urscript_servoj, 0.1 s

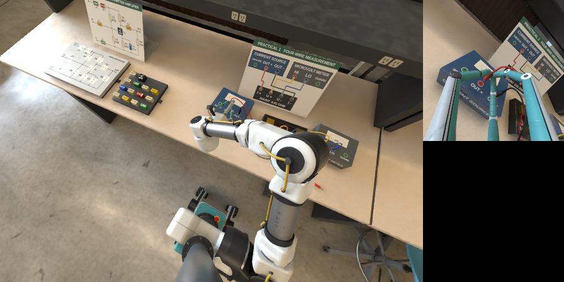R joints 143 -12 -118 104 -122 73 24, 631 172 130, 93 5 -36, 12 -98 18, 5, tips 0 -13 199, 3 4 196, -8 4 198. Torso joints 233. Base. Camera 159 25 850, 31 17 -93, 48 -88 0
servoj([2.4997, -0.2040, -2.0664, 1.8188, -2.1239, 1.2771, 0.4237])
rq_move(247)
set_thumb([0.000, -0.013, 0.199])
set_index([0.003, 0.004, 0.196])
set_middle([-0.008, 0.004, 0.198])
set_torso([0.233])
set_base([0.000, 0.000, 0.0000])

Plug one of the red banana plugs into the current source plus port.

servoj([2.4725, -0.2062, -2.0640, 1.8237, -2.1499, 1.3066, 0.4041])
rq_move(253)
set_thumb([0.000, 0.005, 0.193])
set_index([0.000, -0.008, 0.193])
set_middle([-0.004, -0.007, 0.195])
